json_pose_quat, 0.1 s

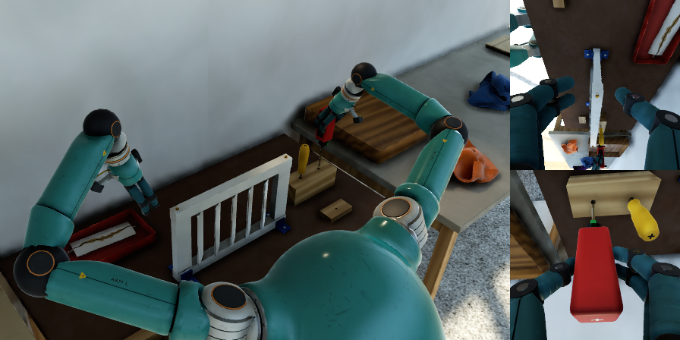R 595 -500 1006, 43 5 -90, -8 100 1, 36, tips 0 -26 144, 12 26 146, -12 26 146. L 472 198 1097, 4 -31 -95, 100 8 1, 48, tips 0 33 145, 12 -32 146, -12 -32 146. Base. Camera -460 610 1935, 63 -50 -60, -59 -81 6
{"right": {"position": [0.595, -0.500, 1.006], "rotation": [0.220, -0.038, 0.975, 0.016], "gripper": 0.036, "thumb": [0.000, -0.026, 0.144], "index": [0.012, 0.026, 0.146], "middle": [-0.012, 0.026, 0.146]}, "left": {"position": [0.472, 0.198, 1.097], "rotation": [0.119, 0.670, 0.726, -0.102], "gripper": 0.048, "thumb": [0.000, 0.033, 0.145], "index": [0.012, -0.032, 0.146], "middle": [-0.012, -0.032, 0.146]}, "base": [0.000, 0.000, 0.000]}

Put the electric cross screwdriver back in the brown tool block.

{"right": {"position": [0.594, -0.500, 0.986], "gripper": 0.021, "thumb": [0.000, 0.001, 0.134], "index": [0.012, 0.003, 0.138], "middle": [-0.012, 0.003, 0.138]}, "left": {"position": [0.471, 0.199, 1.097], "thumb": [0.000, 0.034, 0.145], "index": [0.012, -0.033, 0.146]}}
